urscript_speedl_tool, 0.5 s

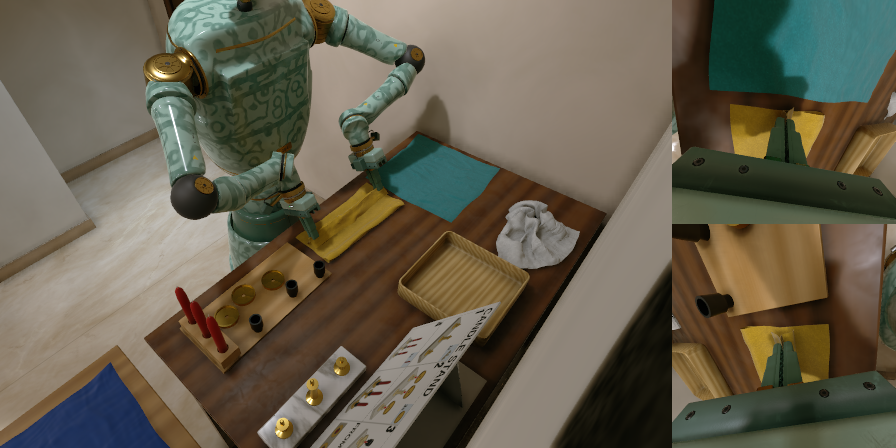R -84 863 795, 35 88 -32, -65 47 60, 2. L 111 866 998, 36 88 -32, 65 -48 -59, 2. Base. Camera 897, -2 72 69, 100 2 0

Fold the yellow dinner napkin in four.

speedl(in_tool([0.000, -0.076, -0.010, -0.10, 0.00, 0.00]), a=5) # right
rq_move(251) # right
speedl(in_tool([-0.001, 0.077, -0.011, 0.10, -0.01, 0.00]), a=5) # left
rq_move(252) # left
set_base([0.000, 0.000, 0.000])
